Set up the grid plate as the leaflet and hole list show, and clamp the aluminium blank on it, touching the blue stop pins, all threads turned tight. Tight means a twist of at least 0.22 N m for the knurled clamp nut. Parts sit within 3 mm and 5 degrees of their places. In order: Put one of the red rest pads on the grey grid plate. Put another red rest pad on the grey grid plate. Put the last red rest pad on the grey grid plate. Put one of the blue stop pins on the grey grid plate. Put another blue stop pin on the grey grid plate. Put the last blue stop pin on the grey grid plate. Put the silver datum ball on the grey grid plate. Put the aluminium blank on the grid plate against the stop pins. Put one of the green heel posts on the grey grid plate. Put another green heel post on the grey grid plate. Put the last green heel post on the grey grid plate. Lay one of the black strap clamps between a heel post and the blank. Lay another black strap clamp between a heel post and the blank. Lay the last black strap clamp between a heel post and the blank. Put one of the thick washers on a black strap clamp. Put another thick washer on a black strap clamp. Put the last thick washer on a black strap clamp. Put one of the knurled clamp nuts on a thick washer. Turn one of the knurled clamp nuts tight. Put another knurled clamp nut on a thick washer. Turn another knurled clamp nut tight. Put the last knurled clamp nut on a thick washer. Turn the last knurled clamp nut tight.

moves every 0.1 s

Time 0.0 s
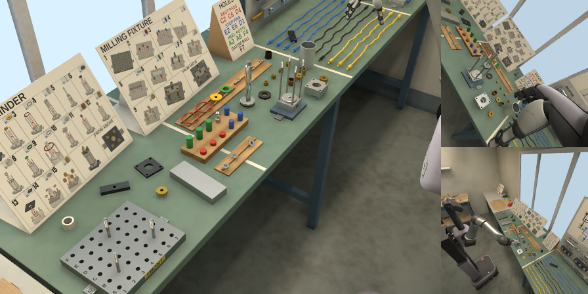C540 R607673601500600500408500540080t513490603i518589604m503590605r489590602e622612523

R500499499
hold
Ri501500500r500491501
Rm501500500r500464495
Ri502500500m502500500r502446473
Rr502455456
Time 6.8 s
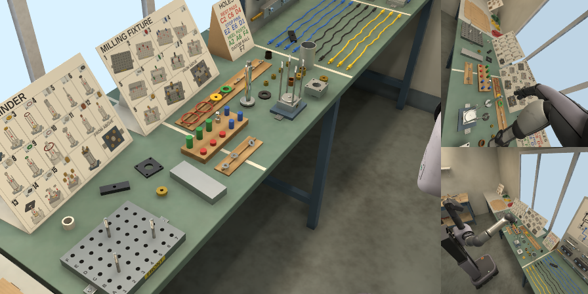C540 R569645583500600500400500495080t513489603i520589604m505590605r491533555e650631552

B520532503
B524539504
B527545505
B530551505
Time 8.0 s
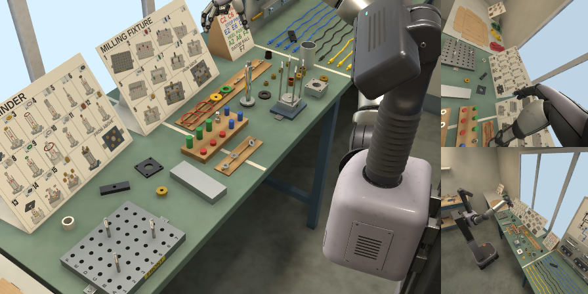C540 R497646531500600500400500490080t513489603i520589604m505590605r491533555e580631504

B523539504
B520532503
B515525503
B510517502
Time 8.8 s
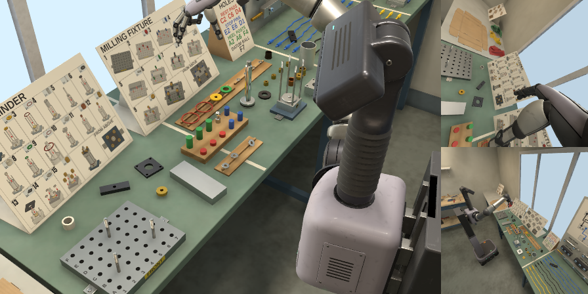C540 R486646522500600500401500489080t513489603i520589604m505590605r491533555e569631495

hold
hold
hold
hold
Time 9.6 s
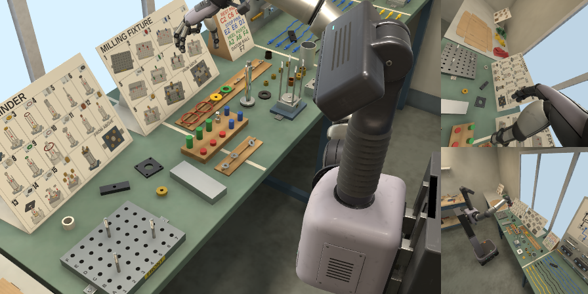C540 R485654522500600500402500481066t513499605i520576606m505580605r491533555e569636498

R499570500500482500500t500511500i500490500m500488500e507552524
R499576500500481500500t500512500i500489500m500488500e506548519
R499579499500481500500t500512500i500489500m500488500
R500580498500481500500t500511500i500494500m500489500
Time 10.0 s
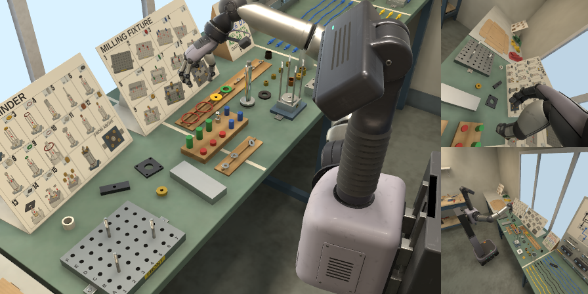C540 R485679522500600500408500460040t513512605i520564606m505566605r491533555e571651505

R500581498500481500500t500503500i500495500m500495500
R500581499500482500500t500503500m500496500
R499577500500483500500t500502499i500497499
R499570500500485500500t501513497i500493498m500493498r500501499
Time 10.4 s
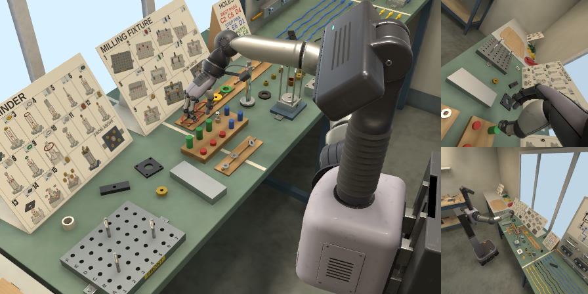C540 R485706522500600500418500442030t513517604i520560605m505560605r491533555e570659507

R500554499500489500500t500503500i500498500m500498500r500501500
R500537499t501511498i500495499m500495498r500501499
R500519499t499496501i500503501m500503501r500500501
hold
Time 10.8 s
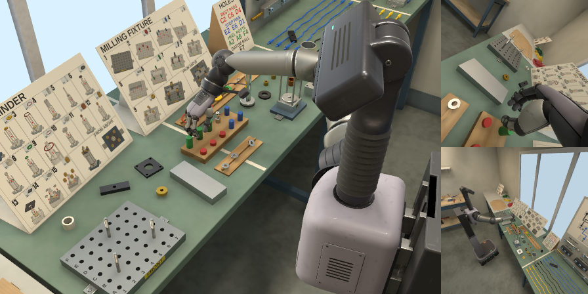C540 R485718522500600500423500436021t513524604i520557605m505558605r491534555e566661508

R500502499i500504501
hold
hold
R500499499500499500500t500499500
hold
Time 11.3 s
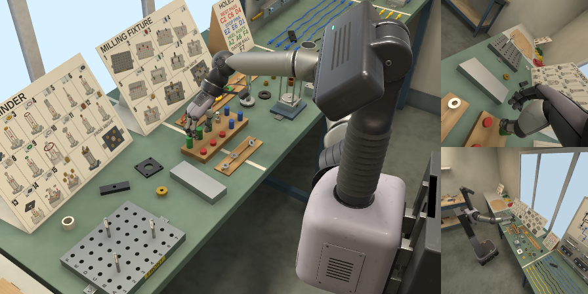C540 R485719522500600500423500436028t512519604i520560605m505560605r491534556e566661508

hold
hold
R502503500
R504508501
R506519502
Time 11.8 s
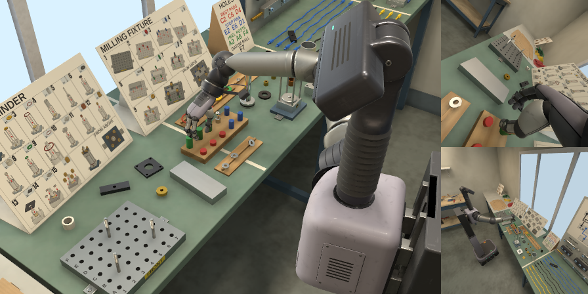C540 R486720522500600500423500436028t512519604i520560605m505560605r491534556e566662508

R506528502
R504534501
R502535500
R501528499501500500500
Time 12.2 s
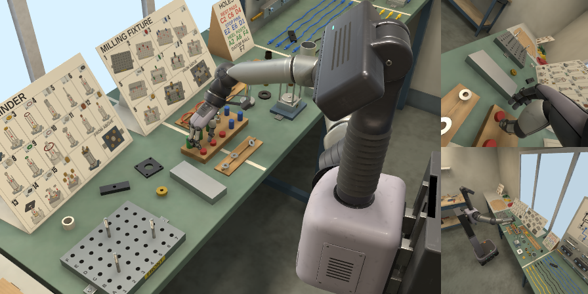C540 R487730523500600499423500436028t512519604i520560605m505560605r491534556e565664508

R501519499
hold
R500503499
hold
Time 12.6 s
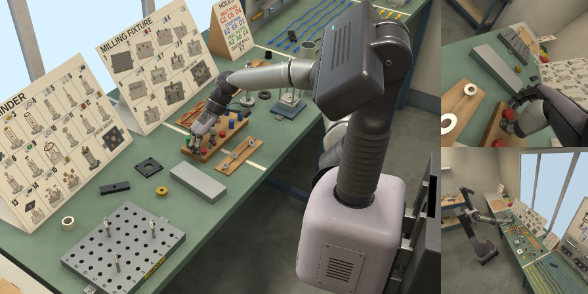C540 R487735523500600500423500436028t512519604i520560605m505560605r491534556e564665508

Rt500504500i500495500m500496500
Rm500495500
Rt500504500i500494500m500495500
Rt500504500i500495500m500495500
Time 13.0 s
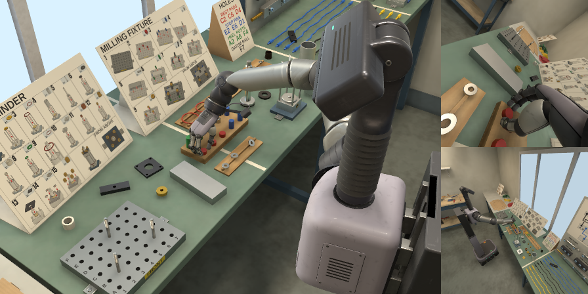C540 R487735523500600500423500436020t513522604i520555606m505556605r491534556e564665508

Ri500496500m500496500
Rt500503500
Rt500499500m500499500
Rt501509497i499495498m500495497r500500499
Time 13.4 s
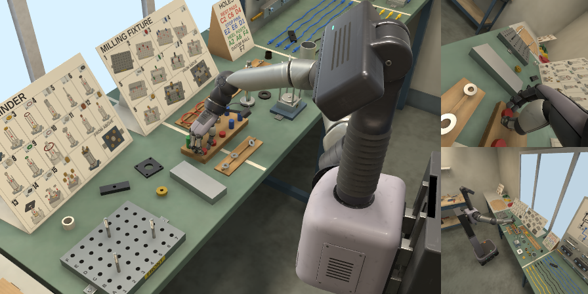C540 R487735523500600500423500436015t513524604i520551605m505553605r491534555e564665508

Rt501513496i499493498m500493497r500500497
Ri499494498
Rt501515495i499493497m500492497
Rt501515495i499493497r500500498
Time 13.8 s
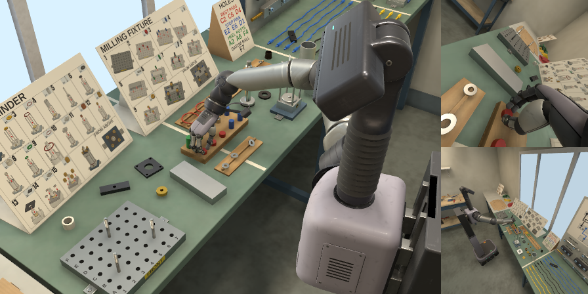C540 R487735523500600500423500436009t513528603i519548604m506551605r491534553e564665508

Rt501509498i499496499m500495498r500500498
Rt501503499i500499500m499497499r500500498
Rt501504499m499496499r500501498
Rt501506498
Rt501507498i500498499m500495498
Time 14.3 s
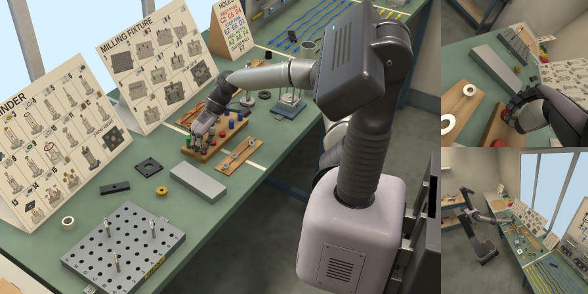C540 R487734523500600500423500436006t512530603i519546604m505551605r491535550e564665508

R501500500t502508498
R501498500t502509497i499497499m500494497r500500499
R500491498t502510497
R499480496t501509497r500501498
